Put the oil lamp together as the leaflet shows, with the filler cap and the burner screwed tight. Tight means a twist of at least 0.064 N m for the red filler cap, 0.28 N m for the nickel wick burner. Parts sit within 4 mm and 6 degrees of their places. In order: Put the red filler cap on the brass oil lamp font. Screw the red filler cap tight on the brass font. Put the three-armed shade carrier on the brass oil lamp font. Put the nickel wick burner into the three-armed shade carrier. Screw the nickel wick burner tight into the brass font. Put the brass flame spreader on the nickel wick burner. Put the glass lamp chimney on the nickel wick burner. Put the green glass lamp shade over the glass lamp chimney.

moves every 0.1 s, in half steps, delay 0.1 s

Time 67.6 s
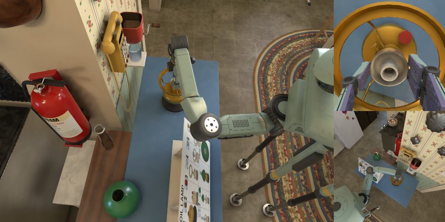C560 R514738430500600500510500401060e538699346

R498502498500608500500e502496498
R498502498500608500500e502494498
R498502500500602500511
R498502500500570500500
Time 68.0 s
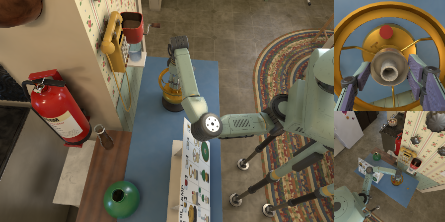C560 R514738430500600500439500421060e538700346

R500502500500526500500
R502500500500466500500
R500500500500416502500
R498500500500394502500
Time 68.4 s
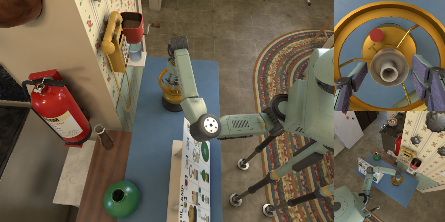C560 R514738430500600500436500423071e538699346

R500500500500390500500
R500500500500388500500
R500500500500388500500e517464497
R500498500502390500500
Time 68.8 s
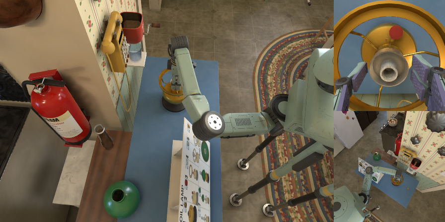C560 R514738430500600499511499401071e541693346

R500498500502390500500e507488497
R500500500500392500500e500498498
R500502500500392500500e498502500
R500500500500388500500e500500500
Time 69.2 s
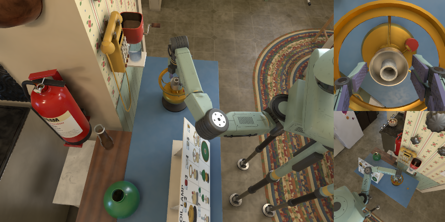C560 R514738430500600500579500439071e542690346

R500500500500392500500e498506500
R500500500500390500500e498504500
R500500500500390502500e502496498
R500500500500388502500e500502500
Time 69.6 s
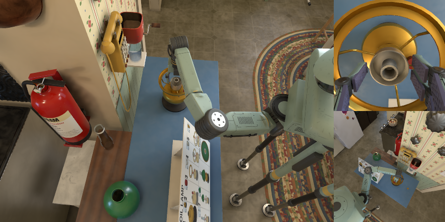C560 R514738430500600500599500514071e542691345

R500500500500396500500
R500500500500436500500
R500498498500474500500
hold
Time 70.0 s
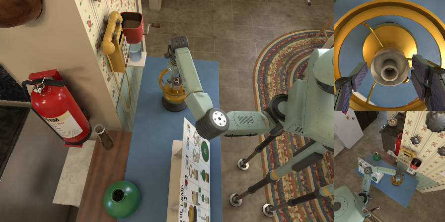C560 R514738430500600500574501567071e543689345

R500500500500500500478
hold
hold
hold
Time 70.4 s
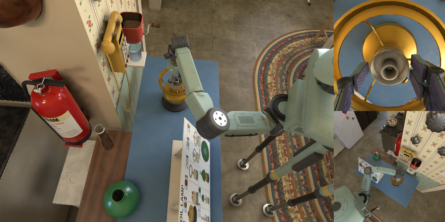C560 R514738430500600500574500568061e543689345

hold
hold
R500500500500508500500
R500500500500540500500
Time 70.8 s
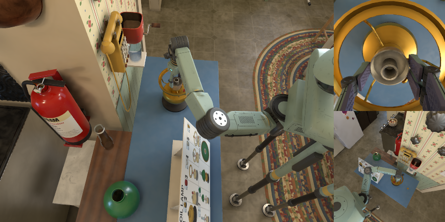C560 R514738430500600500574501567060e543690345

R500502500500576500500
R500502500500596498500
R500502500500598498500
R500502500500598498500
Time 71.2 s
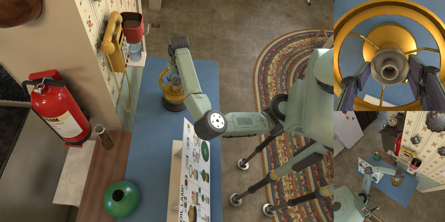C560 R514738430500600500598501519060e540695345

R502502500500598498500
R502502500500600498500
R502502500498598498500e496510501
R502502500498598498500e500498502
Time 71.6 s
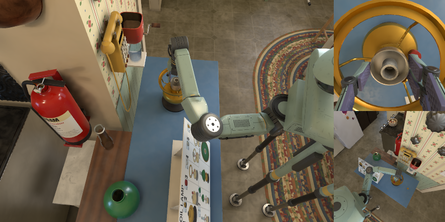C560 R514738430499600500587501450060e538700346

R502502500498600498500
R502502500498602498500e500500502
R504502499498596498500e502492500
R504502499498584500500
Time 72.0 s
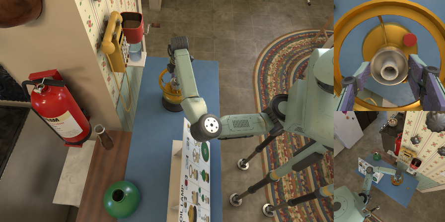C560 R514738430499600500532501405060e538699346

R504502499498576500500
R504502499498570498500
R502500498498562498500e506484499
R503500496498540498500
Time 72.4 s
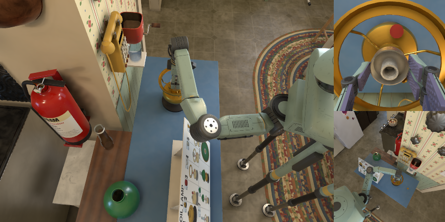C560 R514738431500600501478500402060e538700346

R503500496498516500500
hold
hold
R502500498498504500512
